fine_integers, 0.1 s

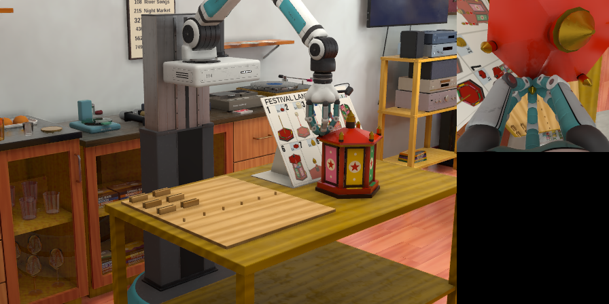R 669 -17 198, 1 0 -100, 30 -96 0, 10, tips 0 -14 145, 12 -4 146, 8 10 146, -9 10 147, -12 -7 147. Base. Camera 1928 -1527 605, -73 65 -24, 67 75 0
66908,-1677,19844,31044,4701,89,1042,0,-1399,14547,1161,-411,14577,764,972,14616,-860,1011,14654,-1218,-729,14671,0,0,0

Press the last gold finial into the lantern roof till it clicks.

66872,-1727,19752,31047,4700,32,998,0,-1399,14447,1261,-411,14477,764,972,14516,-860,1011,14554,-1165,-656,14571,7,-9,3
